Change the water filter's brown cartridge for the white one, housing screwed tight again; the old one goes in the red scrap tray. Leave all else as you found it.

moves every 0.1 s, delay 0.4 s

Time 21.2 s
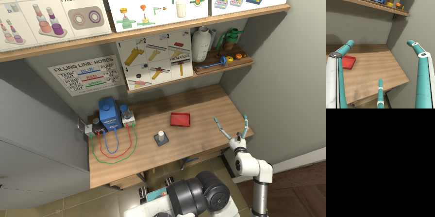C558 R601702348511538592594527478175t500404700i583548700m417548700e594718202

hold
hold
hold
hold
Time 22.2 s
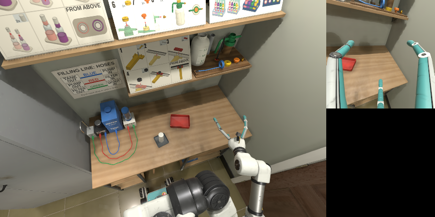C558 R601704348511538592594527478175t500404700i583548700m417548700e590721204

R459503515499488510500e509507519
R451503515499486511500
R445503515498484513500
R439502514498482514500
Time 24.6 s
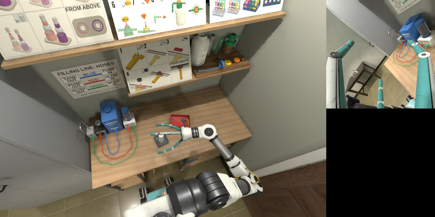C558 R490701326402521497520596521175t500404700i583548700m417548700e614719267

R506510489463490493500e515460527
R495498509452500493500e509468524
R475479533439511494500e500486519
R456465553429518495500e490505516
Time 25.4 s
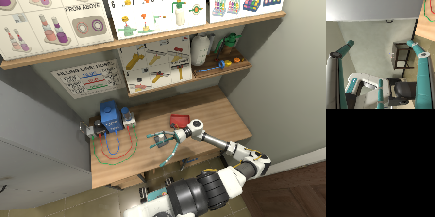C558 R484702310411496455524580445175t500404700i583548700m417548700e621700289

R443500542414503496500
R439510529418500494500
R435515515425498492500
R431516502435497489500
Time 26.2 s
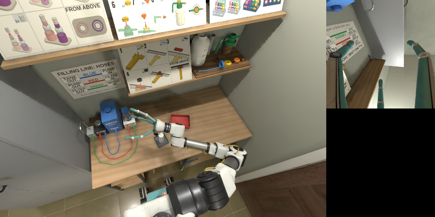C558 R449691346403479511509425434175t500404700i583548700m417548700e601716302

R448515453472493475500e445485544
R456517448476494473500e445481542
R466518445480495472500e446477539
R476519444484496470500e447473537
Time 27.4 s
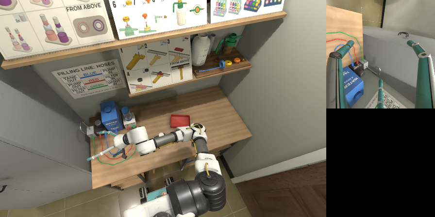C558 R410714309420559491440423522175t500404700i583548700m417548700e548708336

R524509490510505478500e467468509
R523506494511505480500e470470507
R522504498512504483500e474472505
R521501500512504485500e477474504
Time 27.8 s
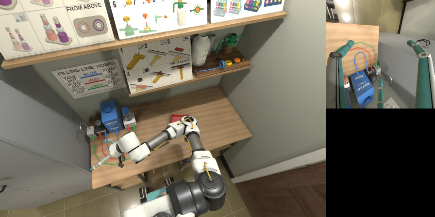C558 R417722300441581495420443521175t500404700i583548700m417548700e535697342

R520500501511504487500e481477503
R517498503510504489500
R514498503509503490500
R512497503508503492500
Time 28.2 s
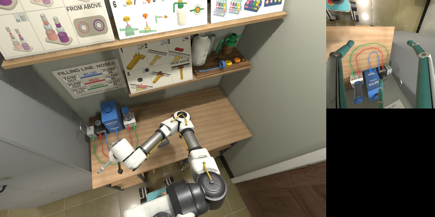C558 R426725299461592508411460520175t500404700i583548700m417548700e525688344

R509497502507502494500
R506497501505502496500
R504498500503501497500
hold
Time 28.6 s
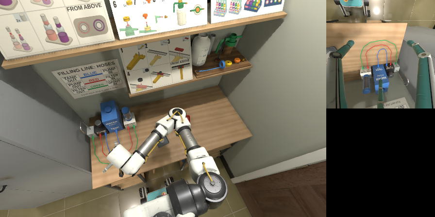C558 R433725301473594520407469519175t500404700i583548700m417548700e519681345

hold
hold
hold
hold
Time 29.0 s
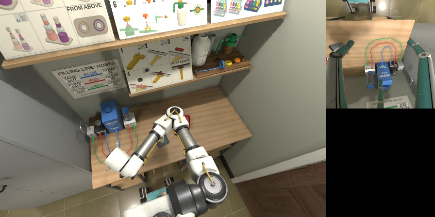C558 R436725303479594527406473520175t500404700i583548700m417548700e516678345

hold
R498499497
hold
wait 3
R502496511501500500500e513480508
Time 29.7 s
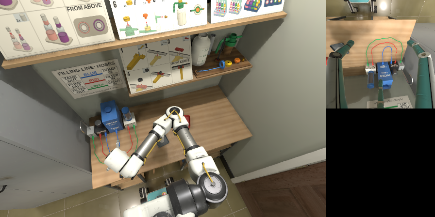C558 R437725303480594527405474520175t500404700i583548700m417548700e515678345

R504493525501500499500e524460514
R507489543e538451517
R510486555501501498500e544460515
R511484563e547473511
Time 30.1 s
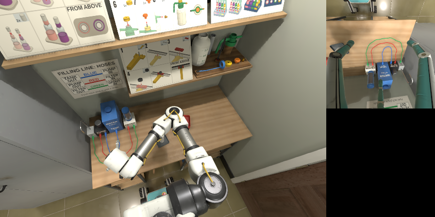C558 R437725302480594527405474520175t500404700i583548700m417548700e515678345

R511483566501500498500
R511483566502500499500
R511484563502500499500
R509487551502501499500
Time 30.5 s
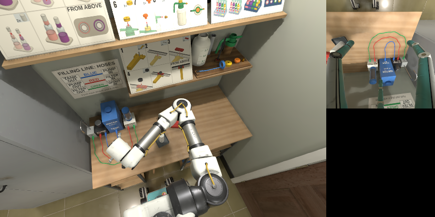C558 R439722316481594528405475520175t500404700i583548700m417548700e524665349

R507490538
R503493523
R501495513501500499500
R500497506
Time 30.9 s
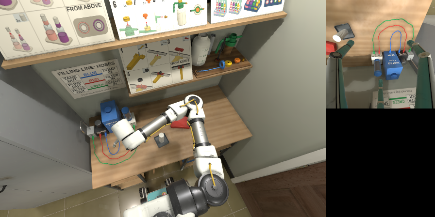C558 R443717337482594529405476519175t500404700i583548700m417548700e537660351

hold
hold
hold
hold
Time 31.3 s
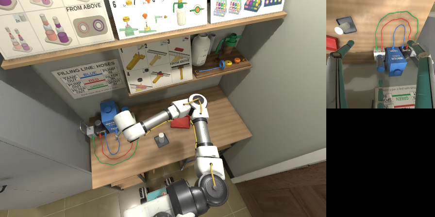C558 R444715345483594530405477520175t500404700i583548700m417548700e542659351

R495501505498511502500t500505500i495497500m505497500
R491504512495522504500t500511500i490495500m510494500
R485506522492536506500t500512500i490494500m510494500
R481508529490546508500t500511500i491495500m509495500
R479509534489553509500t500511500i491494500m510495500e479511498
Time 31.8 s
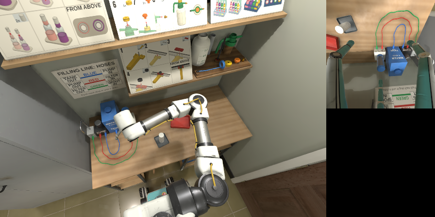C558 R444714346484594531405477520175t500404700i583548700m417548700e542659351

R479510535489556510500t500511500i490494500m510495500
R480509535489557510500t500511500i490495500m509494500
R481509535490558509500t500511500i490495500m509494500
R483510535491558509500t500511500i490494500m510494500
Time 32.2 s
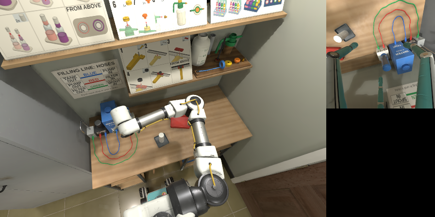C558 R441716352488595528418475551153t500417700i572541700m428541700e537661351

R484510535492559508500t500511500i490494500m510495500
R486510535493559507500t500511500i490494500m510495500e475508494
R487510534493559506500t500511500i490494500m510494500e474506493
R488510534493559505500t500511500i490494500m510494500e473503492
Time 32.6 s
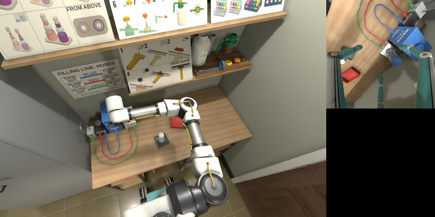C558 R435720363494598521467478592124t500432700i559535700m440534700e530665350

R489511533494559505500t500510499i487493499m513492499
R491511533494559504500t500501500i499499500m501499500
R492511532495559503500t500505499i494497499m506496499
R493510532495558502500t500499500i503502500m497502500
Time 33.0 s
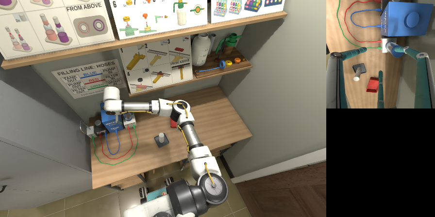C558 R431723375498599514532488594095t500446700i547527700m453527700e521668348

R494510530495555502500i501501500
R495508524496546501500
R497506517497535501500
R498503510499522501500
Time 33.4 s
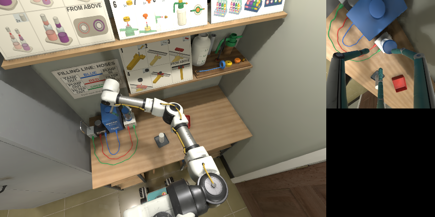C558 R428727385500600506583496555078t500453699i539522699m461522699e511669344

R499501505500513501500
hold
hold
hold
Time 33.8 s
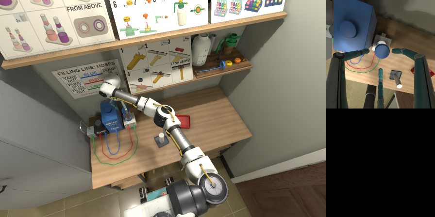C558 R426731394501600500600499504079t500454699i540523699m460523699e500668339

hold
hold
hold
hold
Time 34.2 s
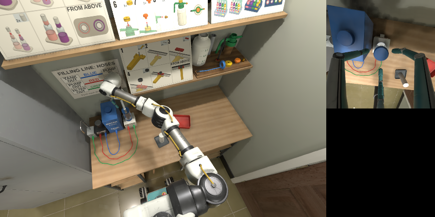C558 R426731396500600499600500493080t500454699i540523699m460523699e499668339

R500499497
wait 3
R500508498t500502500i499499500m502499500
R501517498t500505500i494496500m506496500e497505499
R501526498t500502500i499499500m502499500e497510498
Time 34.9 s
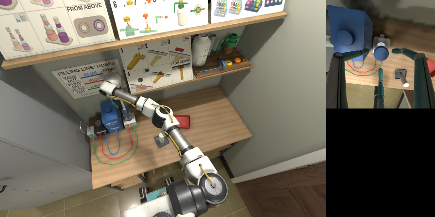C558 R426731396500600500600500493080t500454699i540523699m460523699e499668339

R501529499e496511497
R501527499e494511497
R500522498
R500516498
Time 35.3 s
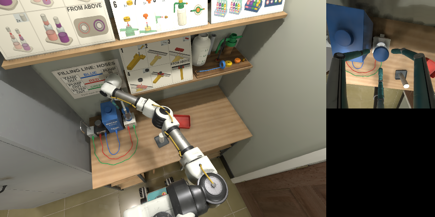C558 R426735396500600499600500493072t500457699i537521699m463521699e499669339

R500510498
R500505498
hold
hold
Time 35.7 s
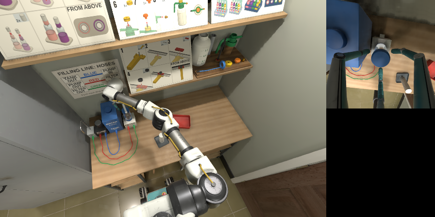C558 R427742396500600499600500493075t500456699i538522699m462522699e499673338

hold
Rt500502500i498499500m502499500
Rt500508500i493496500m507496500
R500499498t500512500i490494500m510494500
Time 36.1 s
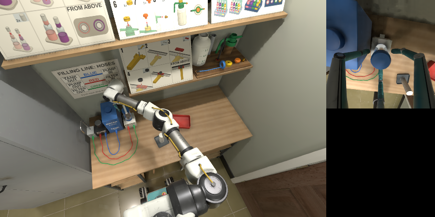C558 R426745396500600500600500493075t500456699i538522699m462522699e499674338

Rt500512500i490494500m510494500
Rt500504499i494497499m506497499
Rt500517496i478487494m521488494
Rt500532489i460476483m539477484
Rt500542485i449470475m549471476
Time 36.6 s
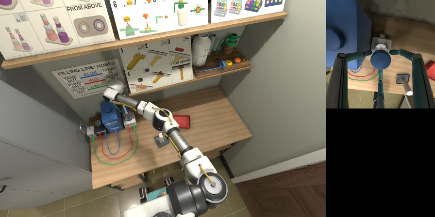C558 R426745396500600500600500493061t500464699i532519699m468519699e499674338

Rt500540485
Rt500539486
Ri451470476m547472477
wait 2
R500498498500489500500
R500498498500476500500
R500498498500459500500
R500498497500445500500i455467477m550475477
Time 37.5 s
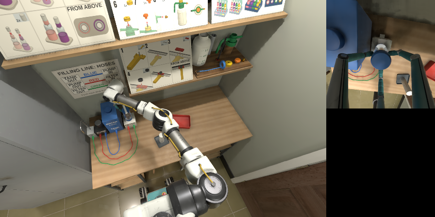C558 R427745396500600499600500493050t500469698i528517699m474516698e499674338

R501498496500435500500t500538487i459465478m552479477e500493501
R501497496500430500500
R501498497500428500500
R500498498500428500500
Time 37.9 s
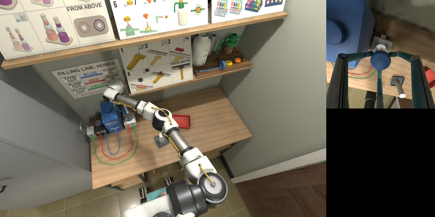C558 R427745396500600499599500513050t500469698i524520698m470512698e499674337

R500498498500428500500i453468476m547474477
R500498498500428500500e499494501
R500498498500428500500
R500498498500428500500
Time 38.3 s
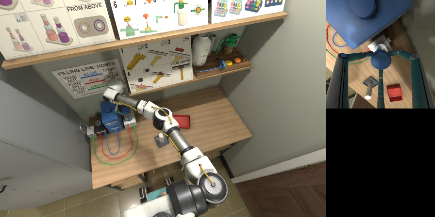C558 R427746396501600500565500576050t500469698i528516699m474516698e500672338

R500498498500428500500i453467476m548473477
R500498498500428500500
R500498498500429500500e496495500
R500498498500429500500
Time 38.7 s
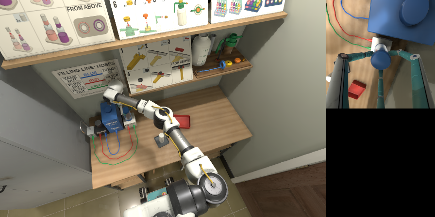C558 R427745396501600500491500600050t500469698i528517699m474516698e500671339

R500498498500428499500
R500498497500428499500
R500498497500428499500e494493499
R500498497500428500500
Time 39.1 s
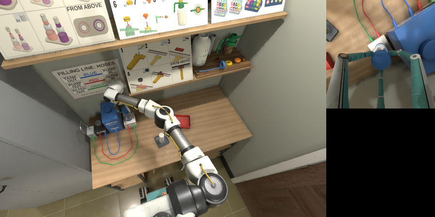C558 R427745396500600501423499563050t500469698i528516699m474516698e501670340

R500497497500428500500
R500497497500428500500
R500498497500429499500
R500498497500429499500
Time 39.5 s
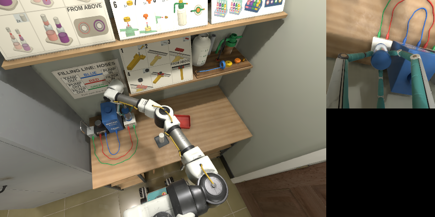C558 R427745396500600500401500490050t500469698i528517699m474516698e501669340

R500498497500428500500e495497497
R500498497500428500500
R501497498500428500500
R501497498500428500500
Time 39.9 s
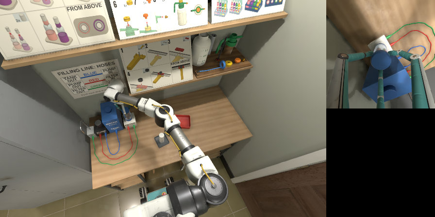C558 R427745396499600500438499422050t500469698i528516699m474515698e501668340

R501498498501428500500e496498499
R501498498501432500500i454466476m548474477
R501498498501451500500
R500498498500472500500
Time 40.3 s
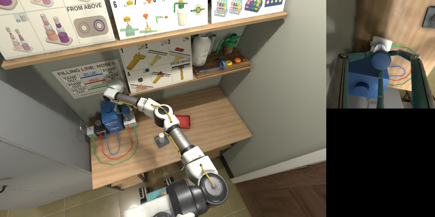C558 R426745396500600499512499401050t500469698i528516699m474515698e500667340

hold
hold
hold
hold
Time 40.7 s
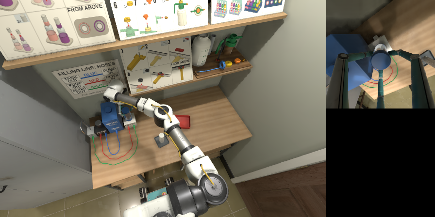C558 R427746396500600500571500430050t500469698i528516699m474515698e501667340

hold
R501498498t500520495i475482491m526486491
R501498498501501500500t500499500i500500501m500500501
R501498498500503500500i501500500m499500500
R501498498500508500500t500499500i501501500m499501500
R501499498500527500500t500499500i501501500m499501500
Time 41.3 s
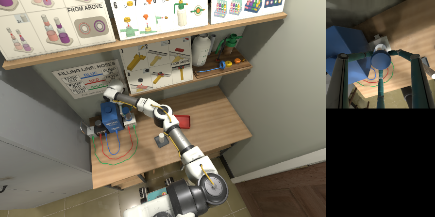C558 R426746396500600499582500442050t500469698i528516699m474516698e500667339

R500499498500547500500t500499500i502501500m499501500e498500499
R500499498500563500500t500499500
R500498498500571500500
R499498498500574500500
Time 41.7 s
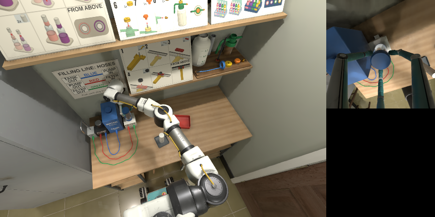C558 R427745396500600499580500440055t500466698i530517699m472517699e500667340

R500498498500575500500t500501500e496501499
R500499497500575500500
R500499497500574499500
R500499497500574500500
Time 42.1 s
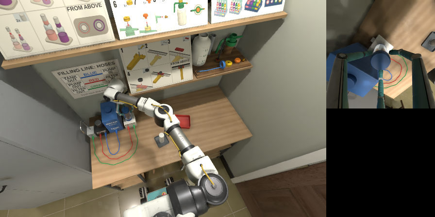C558 R427744396500600499533500406058t500465698i532518699m470518699e501666340

R500499498500575500500e495503498
R500499498500575500500
R500499498500575500500
R499499497500575500500e495500498
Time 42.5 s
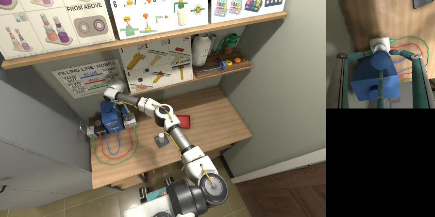C558 R427744396499600500453500412058t500466698i532518699m470518699e501667340

R499499498500575500500
R500498498500574500500
R500499498500574500500
R500499498500574500500t500499500m499500500
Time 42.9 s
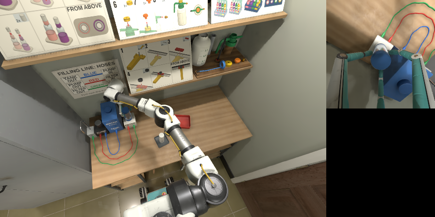C558 R427745396499600500403499475058t500466698i532518699m470518699e501669340

R500499498500575500500m498501500e494503497
R500499498500575500500t500498501
R500499498500575500500t500498501i501501500
R500499498500575500500m499500500
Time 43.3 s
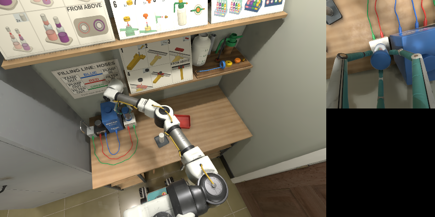C558 R427744396500600500416500554058t500466698i532518699m470518699e501669340

R500499498500575500500t500499500e493502498
R500499498500575500500
R500499498500575499500
R500499498500574499500
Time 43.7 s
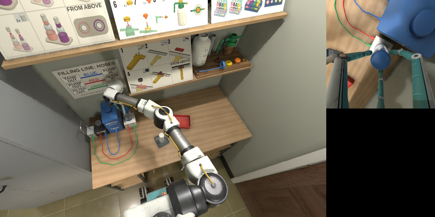C558 R426745396500600500483500599060t500463699i532518699m469519699e500670339

R500499497500574500500e495504498
R500499497501574500500
R500499498501571500500
R500499498501552500500
